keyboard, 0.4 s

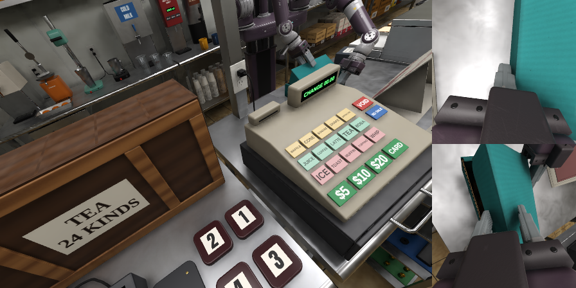R 398 439 969, 51 82 -26, 32 -46 -83, 49. L 505 531 861, -56 79 -25, -36 4 93, 0. Base. Camera 579, -15 66 73, 97 22 0

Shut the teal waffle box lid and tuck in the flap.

R> a1 f20 w3 z5 L> d2 r1 w1
